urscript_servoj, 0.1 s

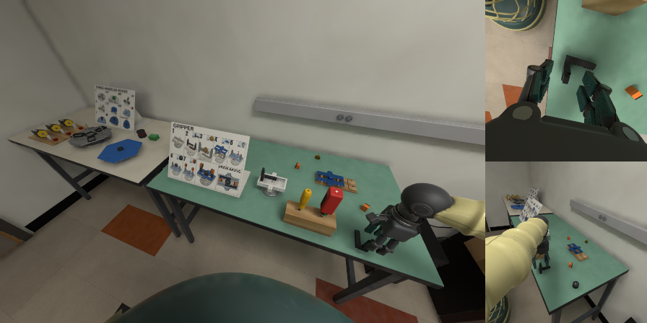R joints 131 78 41 137 89 78 -24, 483 -360 85, 0 -1 -100, 98 -18 0, 54. Torso joints 602. Base. Camera 131 21 658, 72 20 -66, 26 -97 0
servoj([2.2882, 1.3585, 0.7088, 2.3912, 1.5470, 1.3676, -0.4119])
rq_move(131)
set_torso([0.602])
set_base([0.000, 0.000, 0.0000])

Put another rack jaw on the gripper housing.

servoj([2.2528, 1.3501, 0.6849, 2.3878, 1.5019, 1.3256, -0.4021])
